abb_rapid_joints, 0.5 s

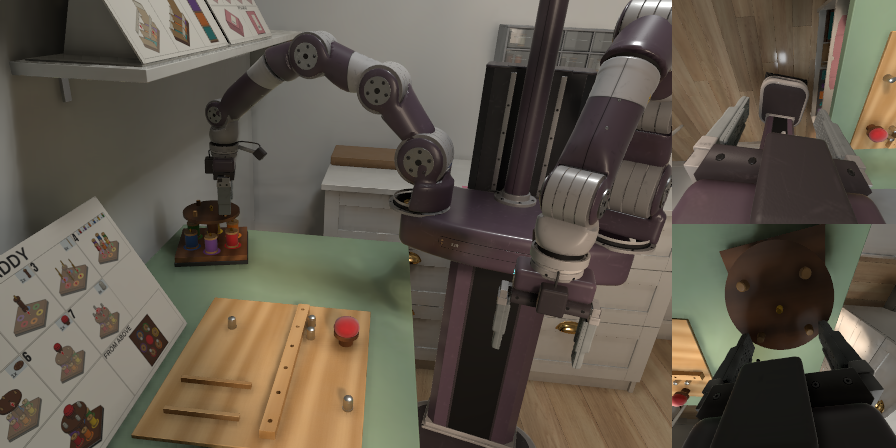R joints 91 37 22 70 1 50 -31, 53 -676 916, 1 -2 -100, -87 -49 0, 94. L joints -21 16 23 100 0 41 21, 410 55 955, 0 0 -100, 0 -100 0, 94. Torso joints 683. Base. Camera 1037 -24 1377, -86 -31 -41, -36 93 4
T_ROB_R: MoveAbsJ [91.2,37.0,22.0,70.2,1.0,49.7,-31.2], vmax, fine, tool0;
T_ROB_R: g_MoveTo 93.7;
T_ROB_L: MoveAbsJ [-20.7,16.2,22.6,100.4,0.0,40.9,20.7], vmax, fine, tool0;
T_ROB_L: g_MoveTo 94.0;
Set_torso [683.4];
Set_base [0.0,0.0,0.0];

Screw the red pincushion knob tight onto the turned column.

T_ROB_R: MoveAbsJ [86.1,23.0,28.0,85.3,0.5,42.9,-34.7], vmax, fine, tool0;
